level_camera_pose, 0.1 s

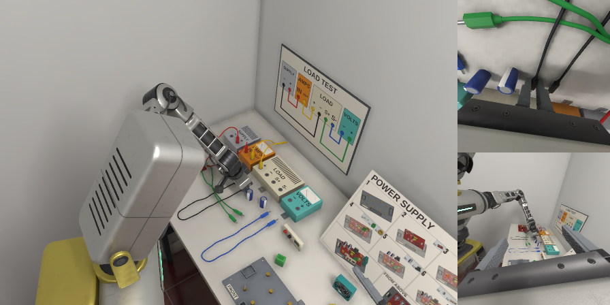R 193 691 306, -36 7 93, 84 -40 36, 110. L 61 1096 882, 31 93 21, -56 0 83, 12. Base. Camera 1961, 0 72 69, 100 0 0
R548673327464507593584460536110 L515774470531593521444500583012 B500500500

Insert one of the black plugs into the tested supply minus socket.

L515771471531593521444500583000
